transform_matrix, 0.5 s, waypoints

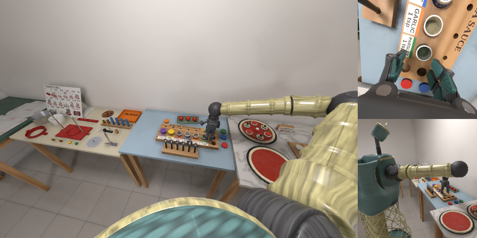R 560 -465 88, 1 0 -100, 82 -57 1, 62. Base. Head -24 41. Camera 127 -36 741, 69 -31 -66, -41 -91 0
matrix: 0.569 0.822 0.013 0.560 0.822 -0.569 0.005 -0.465 0.012 0.008 -1.000 0.088; gripper: 0.062
base: 0.000 0.000 0.000
head: -0.420 0.720

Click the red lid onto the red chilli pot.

matrix: 0.569 0.822 0.007 0.496 0.822 -0.569 -0.002 -0.550 0.002 0.007 -1.000 0.072
